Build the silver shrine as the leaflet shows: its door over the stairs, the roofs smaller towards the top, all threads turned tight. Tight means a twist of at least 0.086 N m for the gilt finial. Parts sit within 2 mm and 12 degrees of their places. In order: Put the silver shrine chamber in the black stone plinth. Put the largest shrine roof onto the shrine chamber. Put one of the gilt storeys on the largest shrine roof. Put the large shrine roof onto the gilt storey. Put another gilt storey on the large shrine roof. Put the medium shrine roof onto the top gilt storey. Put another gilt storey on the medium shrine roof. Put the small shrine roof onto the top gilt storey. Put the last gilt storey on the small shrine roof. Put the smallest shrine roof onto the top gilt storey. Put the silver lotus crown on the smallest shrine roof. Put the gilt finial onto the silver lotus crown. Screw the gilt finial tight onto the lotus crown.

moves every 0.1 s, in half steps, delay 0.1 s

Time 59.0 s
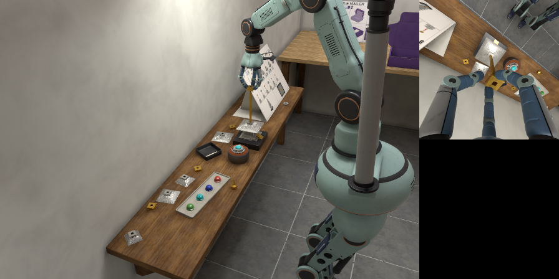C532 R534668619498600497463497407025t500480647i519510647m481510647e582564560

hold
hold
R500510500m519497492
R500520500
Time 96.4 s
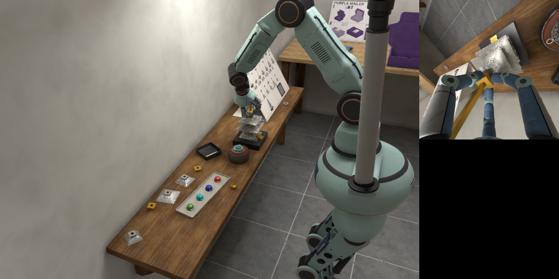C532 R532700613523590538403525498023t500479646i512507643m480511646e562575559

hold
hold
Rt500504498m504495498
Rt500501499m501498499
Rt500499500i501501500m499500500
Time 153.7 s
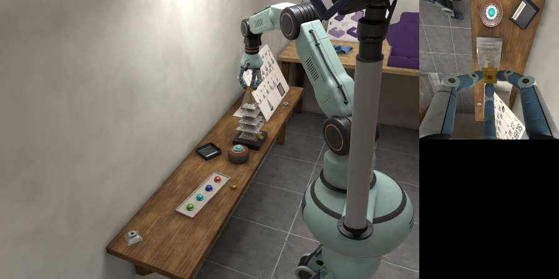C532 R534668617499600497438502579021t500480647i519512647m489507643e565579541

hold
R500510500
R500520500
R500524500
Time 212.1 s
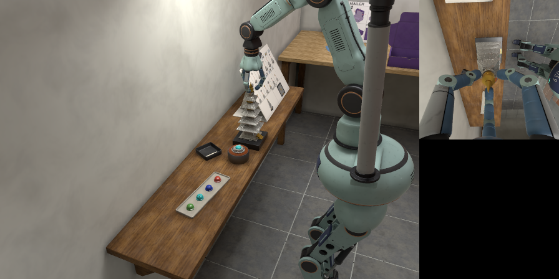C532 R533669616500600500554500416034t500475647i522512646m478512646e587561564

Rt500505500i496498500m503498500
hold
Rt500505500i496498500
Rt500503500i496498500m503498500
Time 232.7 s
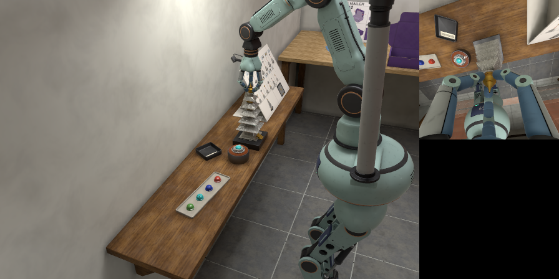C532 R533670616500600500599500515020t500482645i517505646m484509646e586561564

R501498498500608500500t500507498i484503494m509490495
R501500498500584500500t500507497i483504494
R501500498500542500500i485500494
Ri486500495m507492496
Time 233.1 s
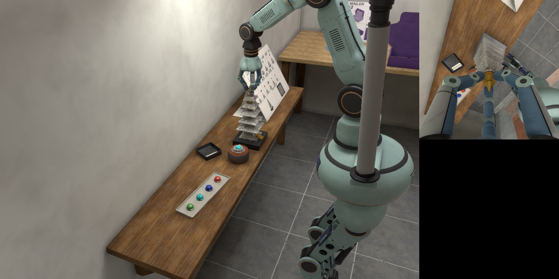C532 R533670616500600500586500449020t500482646i515508646m485508646e587561564

hold
Rt500506497i488501495m506492496
Rt500503499i494500498m503496498
Rt500501500i500499500m501500500
Rt500498500i502501500m498501500
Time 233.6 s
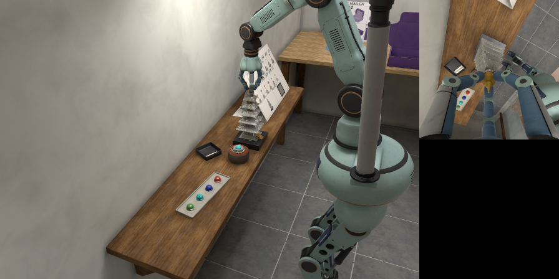C532 R533670616500600500586500448021t500481646i516508646m484509646e587561564

Rt500496500i503502500m496502500
Rt500496500i503503500m496502500
Rt500497500i502502500
Ri502502500m498501500
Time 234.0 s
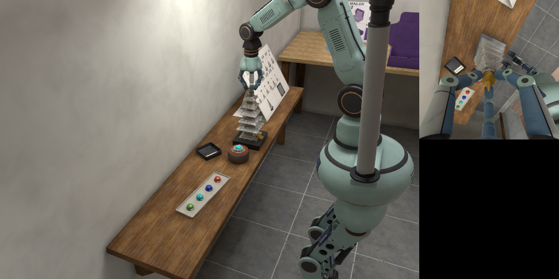C532 R533670616500600500586500448029t500477647i519510646m481511646e587561564

Ri502502500m498501500
R500500500500476500500t500499500
R500500500500434500500m499501500
R500500500500404500500
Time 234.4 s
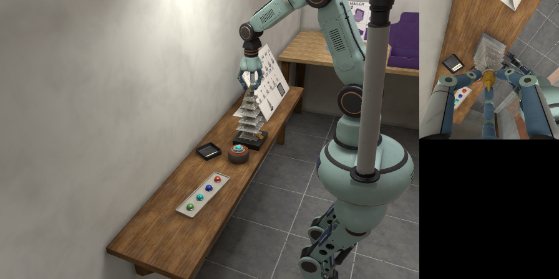C532 R533670616500600500598500478033t500475646i521512646m479512646e587561564

R500500500500394500500
R500500500500390500500
R500500500500392500500
R500500500500394500500
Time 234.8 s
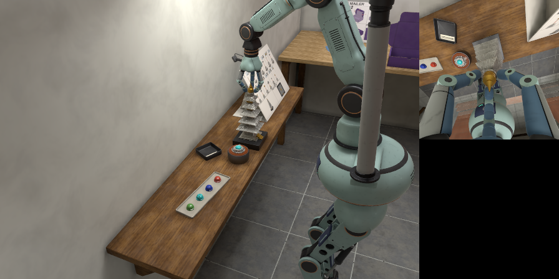C532 R533670616500600500587500549034t500475646i521512646m479512646e587561564

R500500500500394500500
R500500500500392500500
R500502500500392500500
R500502500500418500500
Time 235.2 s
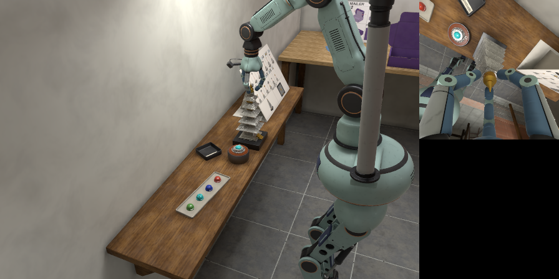C532 R533670616500600500524500597034t500475646i521512646m479512646e587561564

R500500500500462500500
R500500500500490500500
hold
hold
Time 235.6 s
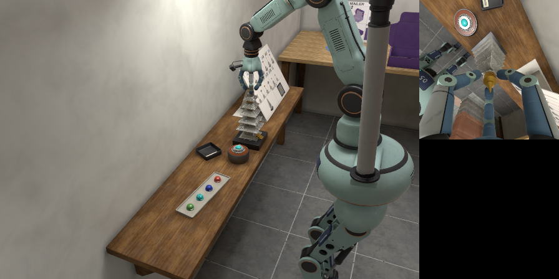C532 R533670616500600500507500600034t500475646i521512646m479512646e587561564

Rt500505500i496498500m504498500
hold
Rt500505500i496498500m504498500
Rt500501500i499500500m501500500
Rt500504499i495497498m505497498
Rt500507497i490494495m509495496
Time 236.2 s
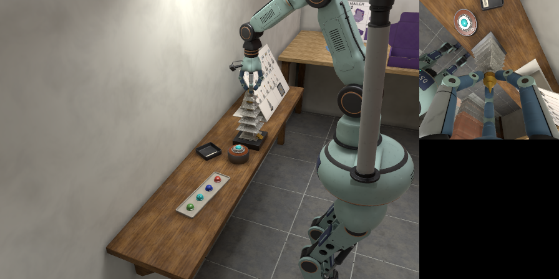C532 R533670616500600500508500600024t500481646i518510647m482510646e587561564

Rt500510495i486492493m513492493
Rt500508496
R500498500500524500500
R500498500500568500500i488493494
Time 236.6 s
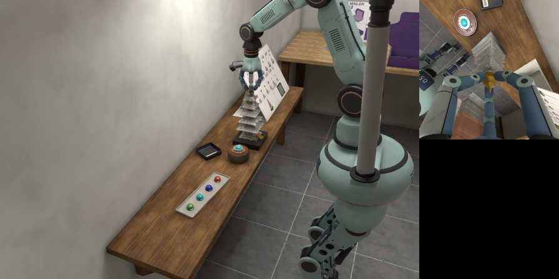C532 R533670616500600500515500599020t500483645i516509646m484509645e587561564

R500498500500598500500
R500498500500606500500i486496494m509493495
R499498502500582500500i484499494m507492496
R502498501500540500500i484503494m506489495
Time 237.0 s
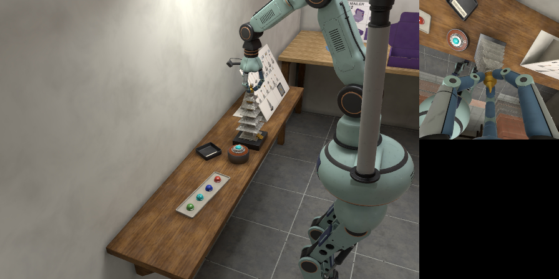C532 R533670616500600500571500570019t500483645i518503645m487512645e586561564

R503498500500510500500i485505495m506486495
Ri485507495m505486495
Rm505485495
Rt500504499i494501498m504494498
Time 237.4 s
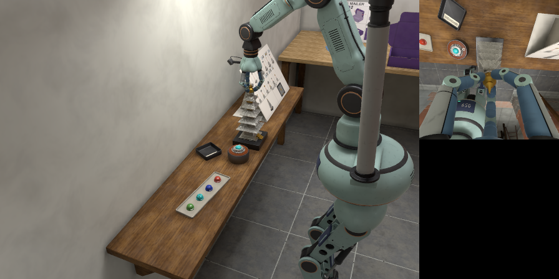C532 R533670616500600500578500563019t500483645i517503645m487512645e586561564

Rt500501500i500499500m501500500
Rt500498500i502501500m499502500
Rt500496500i503503500m496502500
Rt500490500i508508500m490504500
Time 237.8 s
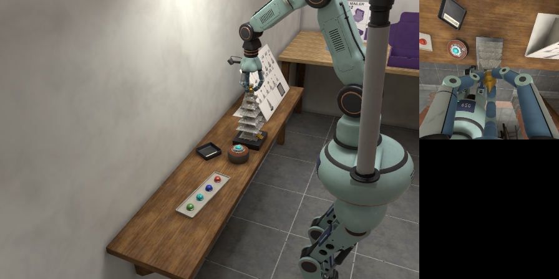C532 R533670616500600500578500563024t500481646i520503645m486514645e586561564

Rt500489500i509510500m490502500
Rt500493501i505509501m492501501
Rm495499501
Ri499503501
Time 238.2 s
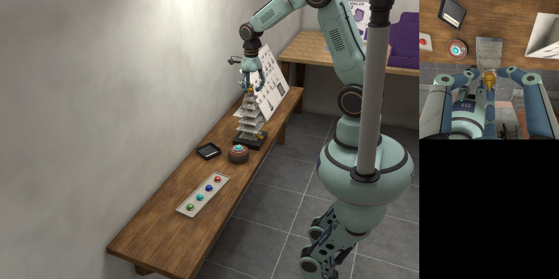C532 R533670616500600500578500563042t500471646i527513646m476516646e586561564

Rt500499500
hold
hold
R500476500t500492500i507504500m492504500
R504454498
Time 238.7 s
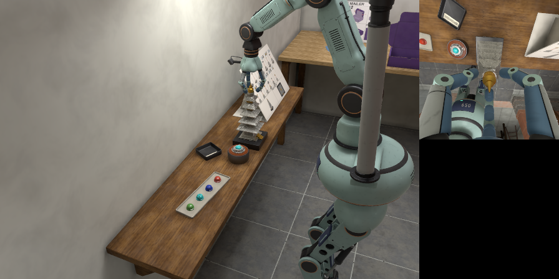C532 R533668616500600500578500563047t500468647i527515647m473516647e587561564

R521442491503500502500
R546444481505500506500
R571460470512500511500
R586482464517500515500
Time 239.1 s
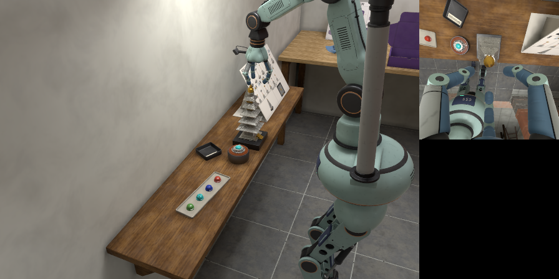C532 R545657611494600507578501563060t500462647i533519647m467519647e599554553

R590490462518500516500
R585492465518500516500
R570494472516500512500
R550496479510500507500
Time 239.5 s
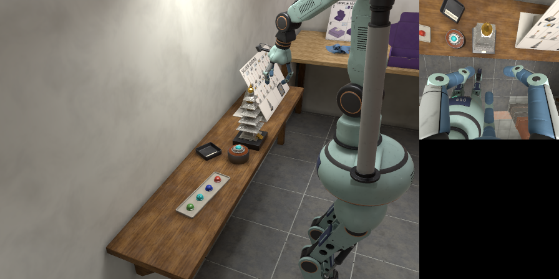C532 R560655605483597519578501563060t500462647i533519647m467519647e617550534

R525498489505500504500
R507500498
hold
hold
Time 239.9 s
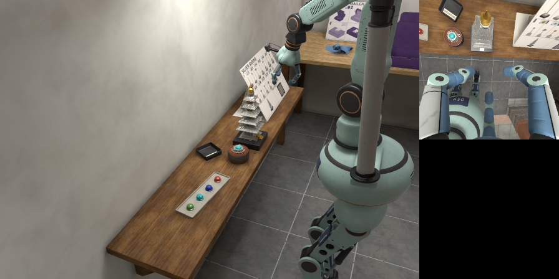C532 R563655604481596521578501563060t500462647i533519647m467519647e620550530

hold
hold
hold
hold
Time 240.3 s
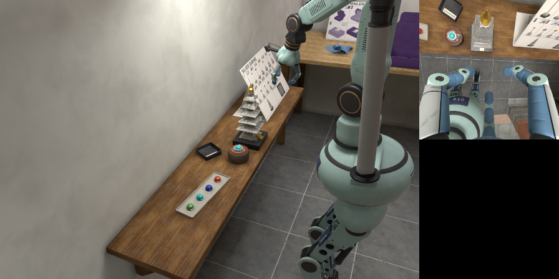C532 R563655604482596521578501563060t500462647i533519647m467519647e620550530

hold
hold
hold
hold
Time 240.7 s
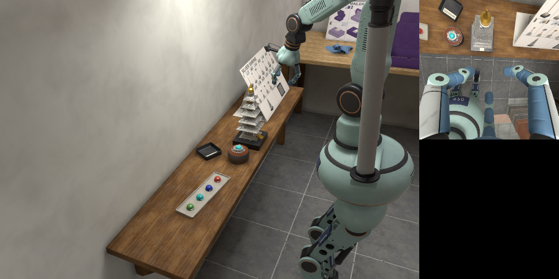C532 R563655604482596521578501563060t500462647i533519647m467519647e620550530

done
